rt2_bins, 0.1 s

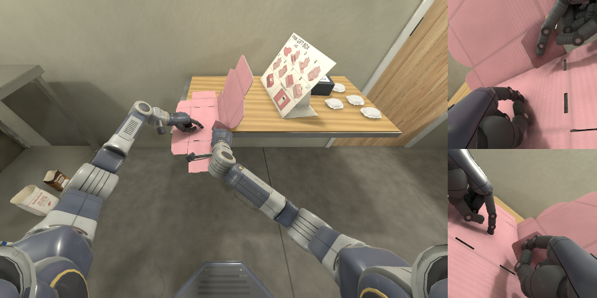R 608 24 784, 50 0 -86, 86 1 50, 0, tips 33 78 94, 29 111 121, 6 41 64, -10 38 58, -22 37 54. L 693 163 765, 14 -22 -97, -53 81 -26, 0, tips 33 -78 94, 29 -110 121, 5 -40 64, -10 -38 59, -22 -38 55. Base. Head 0 49. Camera 111 1 1314, 66 0 -75, 0 -100 0

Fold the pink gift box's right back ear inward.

0 128 128 128 128 128 128 255 128 128 128 128 128 128 128 128 128 128 128 128 128 128 128 128 128 128 128 128 128 255 128 128 128 128 128 128 128 128 128 128 128 128 128 128 128 128 128 128 128 128
